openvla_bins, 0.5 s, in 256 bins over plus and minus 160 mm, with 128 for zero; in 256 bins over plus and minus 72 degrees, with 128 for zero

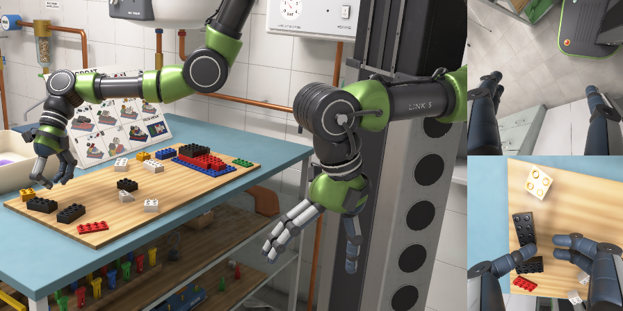R -430 74 1169, -4 94 33, 34 -30 89, 21, tips 0 -20 129, 12 18 130, -12 18 131. L 123 159 755, -31 92 23, 91 22 36, 126, tips 0 75 145, 12 -74 147, -12 -74 147. Base. Camera 529, 5 -94 -32

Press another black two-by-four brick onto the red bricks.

120 131 120 128 128 128 42 128 128 128 128 128 128 128 128 128 128 128 128 128 128 128 255 128 128 128 128 128 128 128 128 128 128 128 128
